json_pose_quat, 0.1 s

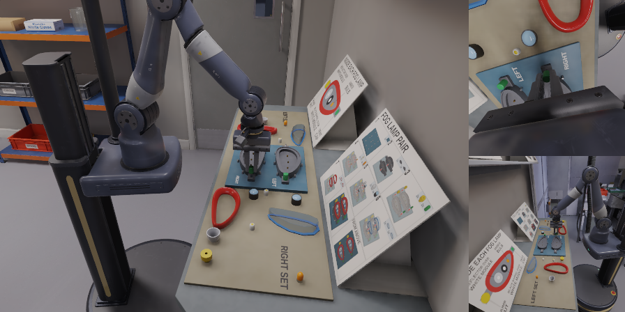R 416 -117 69, 0 0 -100, -98 20 0, 14. Base. Camera 307 -953 625, 6 85 -52, 100 -7 -1
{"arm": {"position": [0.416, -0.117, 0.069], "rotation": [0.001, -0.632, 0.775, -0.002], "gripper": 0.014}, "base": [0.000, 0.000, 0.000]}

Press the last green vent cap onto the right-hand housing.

{"arm": {"position": [0.416, -0.115, 0.065], "rotation": [0.002, -0.632, 0.775, -0.002], "gripper": 0.008}}
